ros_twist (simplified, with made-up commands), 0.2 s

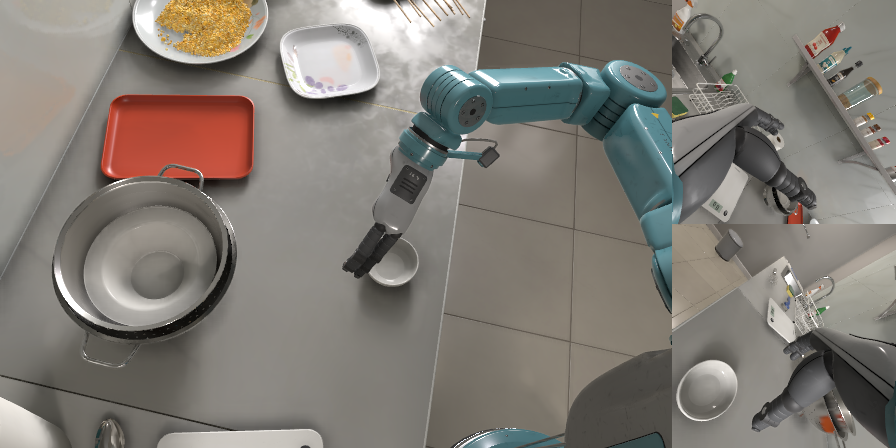R 394 -409 124, 31 -3 -95, 51 85 14, 96, tips 15 -11 123, 21 104 125, 4 104 125. L 429 64 526, 35 -94 1, -91 -34 25, 96, tips 15 12 123, 21 -106 124, 4 -106 125. Camera 549 -45 886, -13 -45 -88, -99 14 7

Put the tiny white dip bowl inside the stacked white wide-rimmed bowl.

right_twist: {linear: {x: -0.100, y: 0.000, z: -0.142}, angular: {x: -0.28, y: 0.11, z: 0.59}}
right_gripper: {position: 0.096}
right_thumb: {thumb_x: 0.000, thumb_y: 0.000, thumb_z: 0.000}
right_index: {index_x: 0.000, index_y: 0.000, index_z: 0.000}
right_middle: {middle_x: 0.000, middle_y: 0.000, middle_z: 0.000}
left_twist: {linear: {x: 0.000, y: 0.000, z: 0.000}, angular: {x: 0.00, y: 0.00, z: 0.00}}
left_gripper: {position: 0.096}
left_thumb: {thumb_x: 0.000, thumb_y: 0.000, thumb_z: 0.000}
left_index: {index_x: 0.000, index_y: 0.000, index_z: 0.000}
left_middle: {middle_x: 0.000, middle_y: 0.000, middle_z: 0.000}
